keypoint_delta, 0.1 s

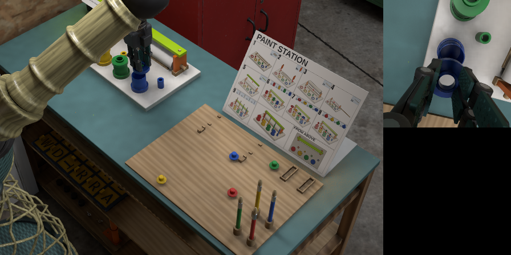R -171 1250 1456, 1 100 -1, 71 0 70, 26. Base. Camera 1407, 0 73 68, 100 0 0

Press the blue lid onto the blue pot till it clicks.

R488509514517499519479499483 B500500500
